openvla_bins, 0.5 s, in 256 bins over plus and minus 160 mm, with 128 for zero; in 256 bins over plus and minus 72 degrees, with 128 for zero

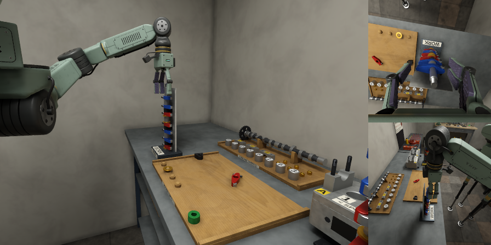R -85 -132 823, 0 98 21, -51 -18 84, 85. Base. Camera 327, 0 -98 -21

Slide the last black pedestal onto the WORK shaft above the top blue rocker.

101 191 85 133 104 117 95 128 128 128
